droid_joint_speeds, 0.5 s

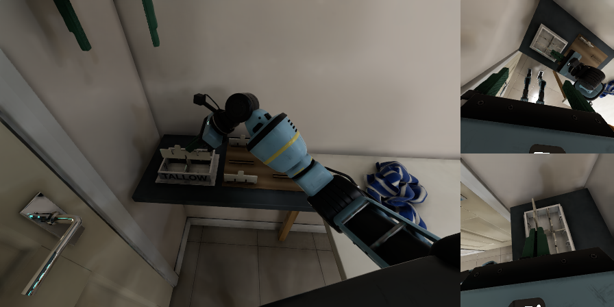R joints 75 11 -36 81 65 -78 -31, 608 6 121, 21 70 -68, 96 -29 0, 3. L joints 145 -5 -107 22 -60 113 -152, 591 90 413, 0 0 -100, 0 -100 0, 110. Torso joints 442. Base. Camera 174 -18 498, 70 -16 -70, -23 -97 0

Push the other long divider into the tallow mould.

[0.00, -0.02, -0.01, -0.02, -0.01, 0.01, 0.00, 1.00, 0.00, 0.00, 0.00, 0.00, 0.00, 0.00, 0.00, 0.00, 0.000, 0.000, 0.000, 0.000]
